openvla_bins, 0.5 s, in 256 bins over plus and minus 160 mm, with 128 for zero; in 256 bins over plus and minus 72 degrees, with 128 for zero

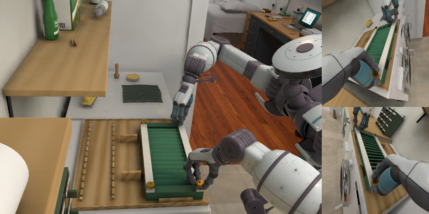R 93 55 1461, -7 87 48, -55 37 -75, 19, tips 21 37 153, 34 76 154, 9 77 154. L 136 255 1102, -7 88 48, 72 38 -58, 20, tips 21 -36 153, 34 -76 155, 9 -78 154. Base. Camera 825, 7 -87 -48

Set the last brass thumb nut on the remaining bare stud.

128 128 127 126 155 143 9 128 127 128 128 128 128 128 128 128 127 127 127 126 154 142 10 128 127 128 128 129 128 128 128 128 128 128 128
